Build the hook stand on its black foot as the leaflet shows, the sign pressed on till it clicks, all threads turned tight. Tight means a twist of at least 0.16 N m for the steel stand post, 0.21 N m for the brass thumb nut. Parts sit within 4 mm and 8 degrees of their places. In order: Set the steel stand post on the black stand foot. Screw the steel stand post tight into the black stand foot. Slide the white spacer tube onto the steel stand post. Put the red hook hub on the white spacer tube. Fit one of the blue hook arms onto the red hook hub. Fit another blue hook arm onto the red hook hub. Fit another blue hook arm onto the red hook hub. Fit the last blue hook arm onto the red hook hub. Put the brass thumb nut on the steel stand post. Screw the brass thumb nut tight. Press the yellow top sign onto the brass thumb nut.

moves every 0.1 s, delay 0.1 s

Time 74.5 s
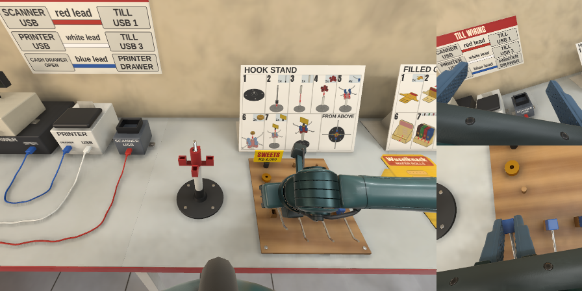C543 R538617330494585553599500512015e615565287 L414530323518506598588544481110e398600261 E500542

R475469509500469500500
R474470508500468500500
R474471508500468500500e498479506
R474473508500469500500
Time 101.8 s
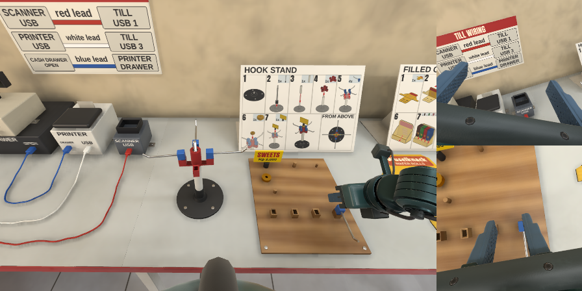C543 R583620328499585553600501502036e637553249 L414530323518506598588543481110e398600261 E500542

hold
R500500500
hold
R500501501500500500492
R500506502
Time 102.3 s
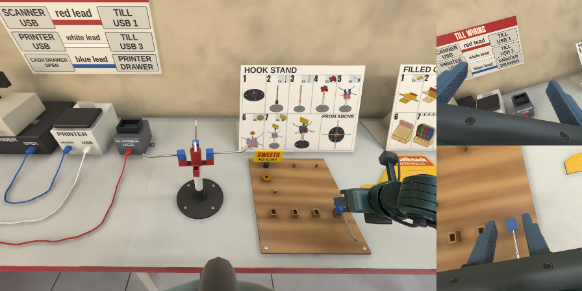C543 R585622328500585553600500499036e637553249 L414530323518506598588544481110e398600261 E500542

R499512502501500500500
R499517501
R500518500
R500514500
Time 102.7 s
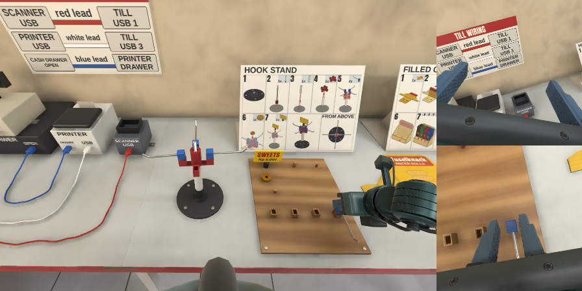C543 R585628328500584554600500499028e636555251 L414530323518506598588543481110e398600261 E500542

R500510500
hold
R500502500
hold
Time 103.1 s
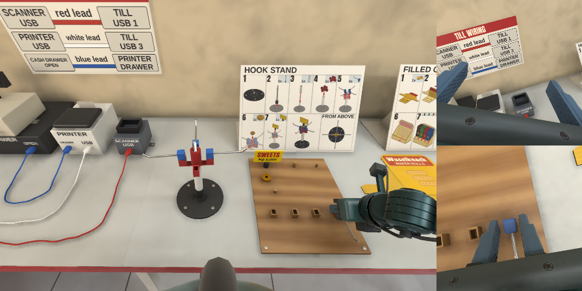C543 R585631328500584554600500499028e636557252 L414530323518506598588544481110e398600261 E500542

R500500500500500500472
hold
hold
hold
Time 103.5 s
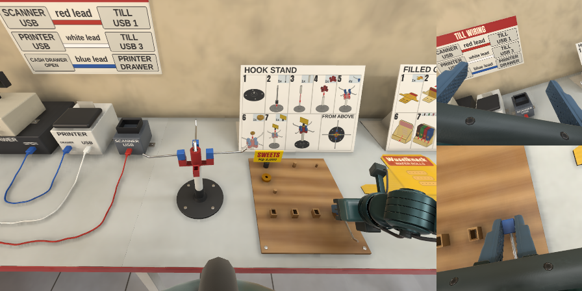C543 R585631328501584554600500498015e636557252 L414530323518506598588544481110e398600261 E500542

hold
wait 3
R500490500
R499479500
R492468501
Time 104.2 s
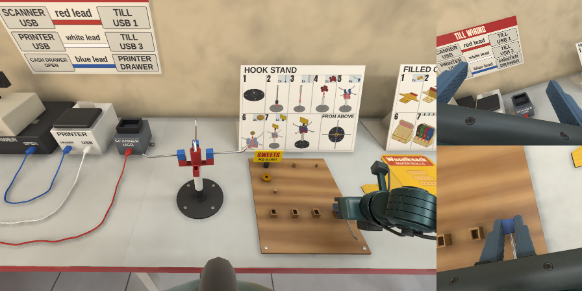C543 R585627328501584554600500498015e636555251 L414530323518506598588544481110e398600261 E500542

R482463502500499500500
R468467502e494500522
R457475503500499499500
R453478504500499499500
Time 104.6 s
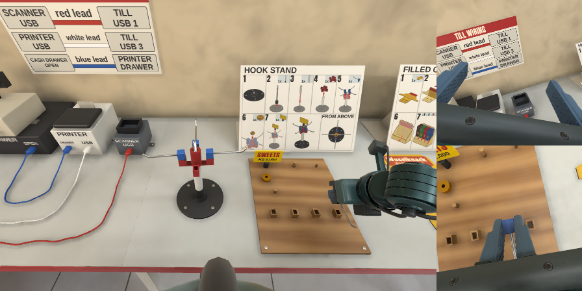C543 R572613329500584554600500500015e634555259 L414530323518506598588544481110e398600261 E500542

R451479504500499500500
R451479504500499500500
R451479504500498500500
R451479504e465501547
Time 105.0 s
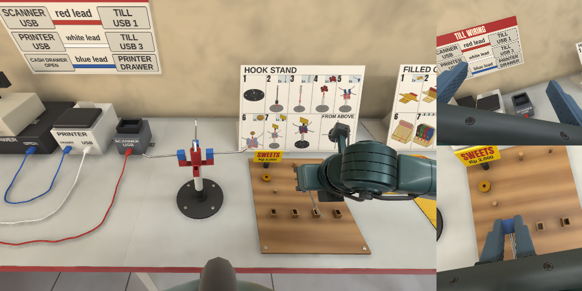C543 R551604331499585553600500502015e623560279 L414530323518507598588543481110e398600261 E500542

R451479504500499501500
R451480504500499500500
R451481504500499500500
R449482504500498500500
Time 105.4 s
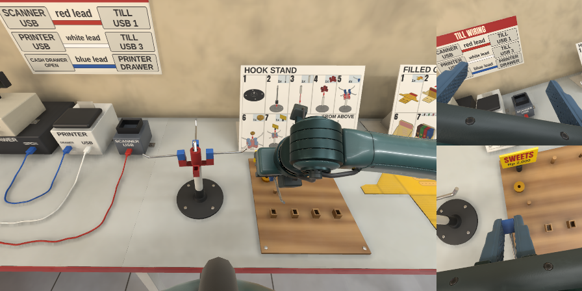C543 R529595332498585553600500504015e605559297 L414530323518507598588544481110e398600261 E500542

R449484504e452493529
R448487504e449492525
R449489504501499501500e450494519
R450493504500498501500e452496514
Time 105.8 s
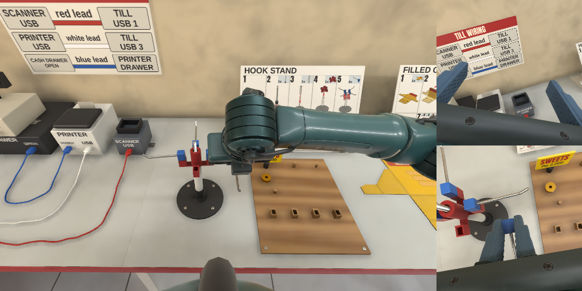C543 R507590334498585553600500505015e582557308 L414530323518507598588543481110e398600261 E500542

R454496504e456495510
R465500502
R477501501501499500500
R489501501
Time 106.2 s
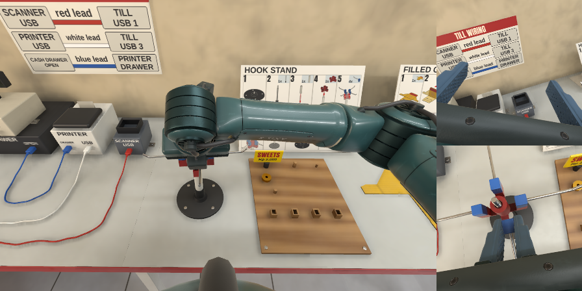C543 R492589335497585552600500507015e569555311 L414530323518506598588543481110e398600261 E500542

hold
R500500500
R500500500
hold
R500502500499500500500
R500504500
